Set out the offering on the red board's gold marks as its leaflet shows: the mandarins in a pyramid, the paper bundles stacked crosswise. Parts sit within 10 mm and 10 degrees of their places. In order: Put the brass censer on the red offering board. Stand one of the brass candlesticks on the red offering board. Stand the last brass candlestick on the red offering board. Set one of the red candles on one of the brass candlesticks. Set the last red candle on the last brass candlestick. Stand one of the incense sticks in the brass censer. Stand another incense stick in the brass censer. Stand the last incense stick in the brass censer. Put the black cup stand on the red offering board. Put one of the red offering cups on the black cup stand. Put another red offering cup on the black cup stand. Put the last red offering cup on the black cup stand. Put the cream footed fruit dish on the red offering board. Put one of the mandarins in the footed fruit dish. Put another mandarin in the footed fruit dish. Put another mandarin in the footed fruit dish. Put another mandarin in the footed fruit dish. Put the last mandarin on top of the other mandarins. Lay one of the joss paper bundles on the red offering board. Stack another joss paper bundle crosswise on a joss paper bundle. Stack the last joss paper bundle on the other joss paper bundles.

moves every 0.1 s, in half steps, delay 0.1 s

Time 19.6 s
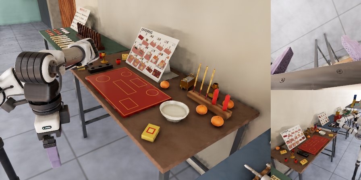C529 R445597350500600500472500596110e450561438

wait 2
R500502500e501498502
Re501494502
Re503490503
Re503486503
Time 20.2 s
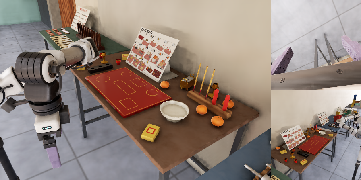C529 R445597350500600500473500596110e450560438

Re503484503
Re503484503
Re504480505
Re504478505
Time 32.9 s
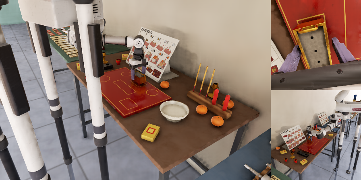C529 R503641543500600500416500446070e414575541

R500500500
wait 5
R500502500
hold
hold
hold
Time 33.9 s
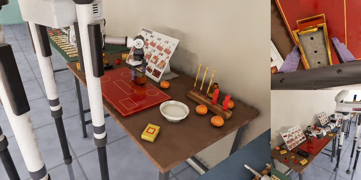C529 R503641543500600500416500447070e414575541

R500480500
R499458502
R494444510e494478502
R486440518500498500486
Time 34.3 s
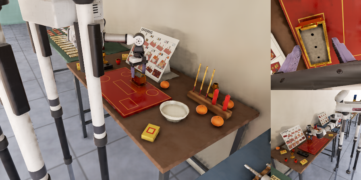C529 R503636544500600500415500447070e413573542

R467448545502496501500
R449462570505494503500
R438476588507492504500
R435484593507492504500
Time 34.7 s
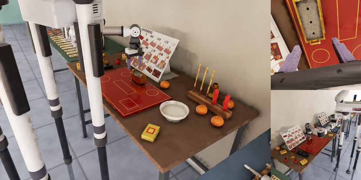C529 R495626555499600502417500444063e408567540

R433488594508492506500e473486485
R433492594508492506500
R431494594508492506500
R431494594507492504500
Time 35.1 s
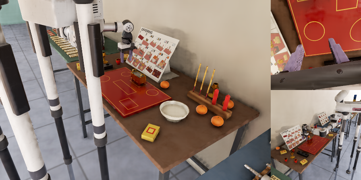C529 R481624575495600507421500439056e402563537

R431492594505492505500
R432492592506492507500
R433494594508492506500e502492501
R433494594508492506500e502496501
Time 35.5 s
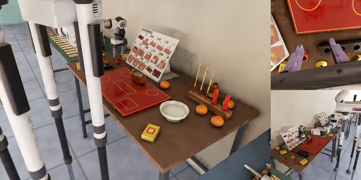C529 R467622594490599511424500434056e399560536

R431494594508492506500e510494507
R433494594508492506500e515492510
R433498594506492507500e525496514
R432502592506492507500
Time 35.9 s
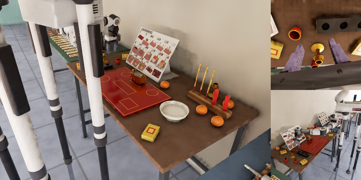C529 R453621614486598514429500430056e401559537

R434510589508492506500
R438520582508494506500
R457528560505496503500
R474530534502498501500
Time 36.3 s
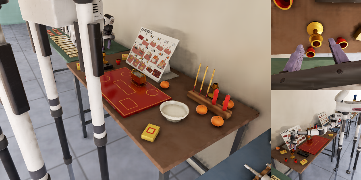C529 R439623632481597517432500426056e409559541

R491520513
R499508504
hold
hold
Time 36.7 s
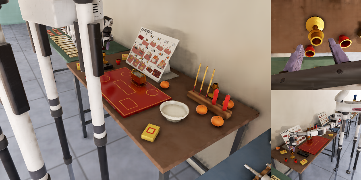C529 R437627635481597518433501426056e412561543

hold
hold
R494518502e500520500
R490536503500500500460e503526503
R491542505498500501460
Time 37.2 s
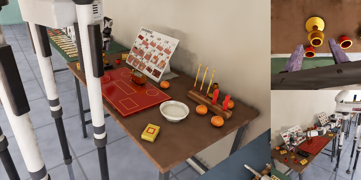C529 R437630635481597518433501426056e412563543

R493530506500500500460
R497520503500500500460
R498508501500500500464
hold
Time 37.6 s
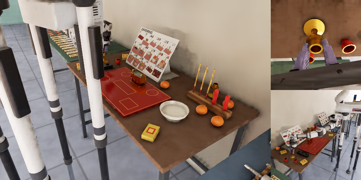C529 R436635636481597518433500426029e413566543

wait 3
R500486500
R501468498
R514454482
R529450463
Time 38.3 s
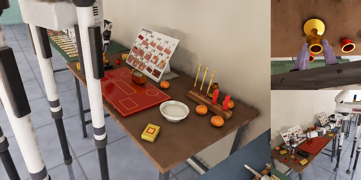C529 R436632636481597517433500426029e412565543

R547458439
R561466422
R571478412
R572482409e475494484
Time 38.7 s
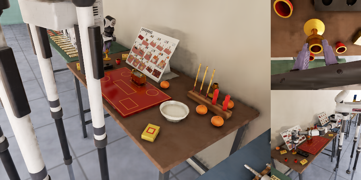C529 R445624624481597518433500426029e405560540

R572486409
R572488409
R572490409
R572492409
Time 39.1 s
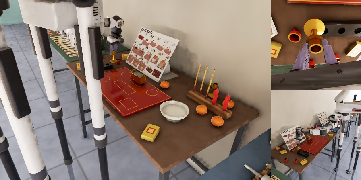C529 R459621605481597518433500426029e401558537

R572496409e510502507
R572500409e518508512
R569510414
R560522425
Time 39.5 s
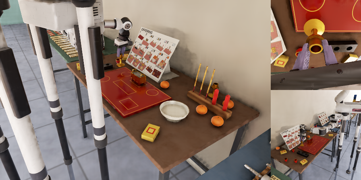C529 R474621586481597518433500426029e403558538

R538532452
R517536479
R505524495
hold
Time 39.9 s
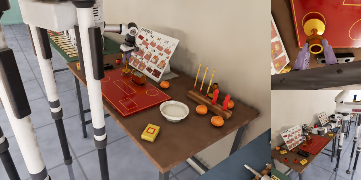C529 R482627575481597517433500426029e407561541

hold
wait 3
R500496500
hold
hold
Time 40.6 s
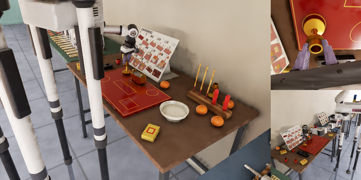C529 R482628575481597517433500426029e407562541

hold
R500506500
R500512500
R500516500
R500514500499500498521
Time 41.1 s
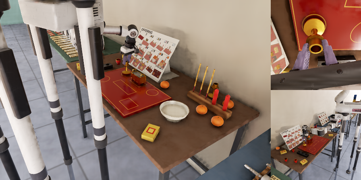C529 R482629575481597517433500426029e407562541

R500510500
R500504500
hold
hold
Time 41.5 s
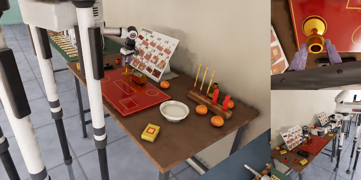C529 R482631575482597517433500426047e407564540

hold
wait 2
R503482497e500496500
R510462491e505488503
R526450482500498500500e517482510
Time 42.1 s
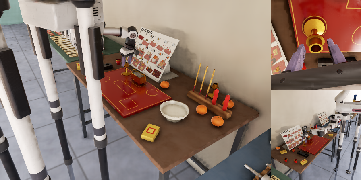C529 R483630575482597517433500426050e407563540

R545448475500496500506e530482517
R569452464498494499500
R585458455497490497500e569470530
R595466453496488495500
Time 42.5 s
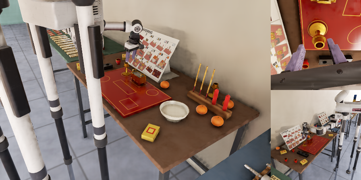C529 R492620570482597516435500424056e414560544

R599470451496488495500e584466526
R600476451496488495500e589478523
R600476451496488495500e590488518
R600478451496488495500e591498514
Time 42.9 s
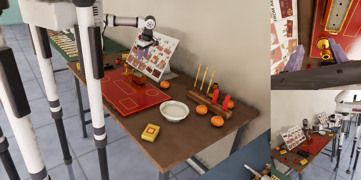C529 R512613559484598512441501419056e431554549

R599480451496488495500e594500509
R600486451496490495500e590502504
R600488449496490495500e593504499
R600492449498488494500
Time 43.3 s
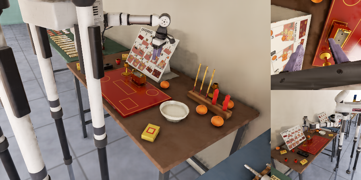C529 R533609548487599508449500414056e451553551

R602496450498488494500
R602504450498488494500
R602506450496488493500
R600510451498490492500
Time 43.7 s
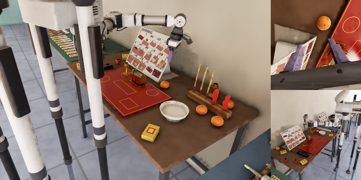C529 R554608538489599505456500410056e472554548

R600514451498490494500
R600518451498488494500
R600522451498488494500
R599524453498488492500
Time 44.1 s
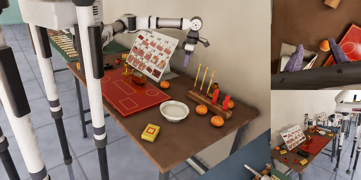C529 R575611527493600502464500407056e491556541

R599524453500488492500
R599528453500490494500
R597532454500490494500
R592540457500490494500
